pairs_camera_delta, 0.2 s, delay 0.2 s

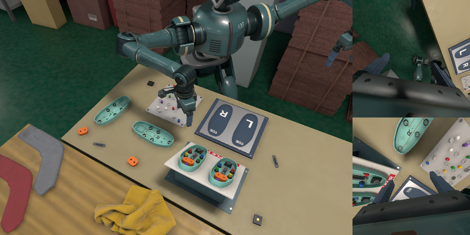R 32 -12 990, 1 63 78, -35 -72 59, 94. L 678 -233 994, 0 63 78, -96 23 -19, 110. Base. Camera 897, -1 -63 -77

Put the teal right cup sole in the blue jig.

R: position x=-85 y=+35 z=+22 rotation rx=+0.3 ry=+20.8 rz=+25.8 | L: position x=+0 y=+0 z=+0 | base forward=+0 left=+0 turn_left=+0.0
